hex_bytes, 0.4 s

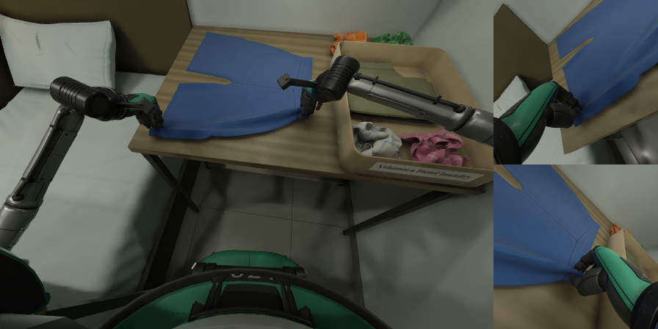R 173 442 435, 0 100 0, 9 0 100, 2, tips 15 43 122, 17 60 125, 4 59 125, -12 54 122, -28 56 109. L -262 428 367, 0 100 0, -13 0 -99, 0, tips 16 -53 119, 21 -57 126, 4 -51 124, -12 -48 122, -28 -50 109. Base. Head 2 52. Camera 1253, -1 87 49, 100 1 0

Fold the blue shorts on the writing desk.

8046C271E800800800FF180080080080080080080080080080080080080080080080591A789800800800FFF800800800800800800800800800800800800800800800800800800800800
